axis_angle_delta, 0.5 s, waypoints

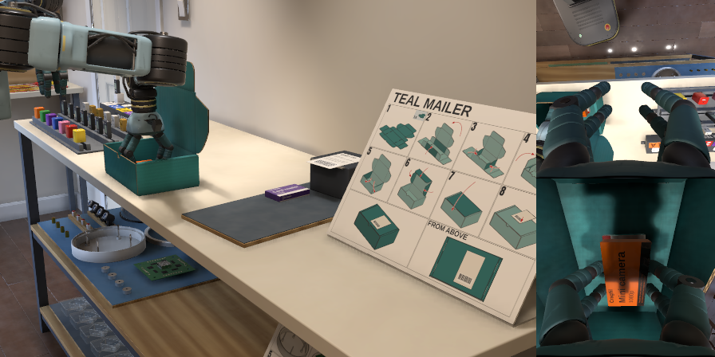R 469 -24 856, 0 0 -100, -97 23 0, 52, tips 18 -33 131, 19 35 131, -19 34 131, -19 -34 131. L 363 216 1025, 0 0 -100, 26 97 0, 39, tips 18 28 131, 19 -28 131, -19 -27 131, -19 28 131. Base. Camera -415 -1352 1275, 67 69 -28, 72 -70 -1

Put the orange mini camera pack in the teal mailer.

right position: 0.1 0.0 -0.1; gripper: 6.6; thumb: 0.0 -0.8 0.0; index: 0.0 0.6 0.0; middle: 0.0 0.7 0.0; ring: 0.0 -0.8 0.0
left position: 0.0 0.0 0.0; gripper: 4.0; thumb: 0.0 0.0 0.0; index: 0.0 0.0 0.0; middle: 0.0 0.0 0.0; ring: 0.0 0.0 0.0
base: 0.0 0.0 0.0
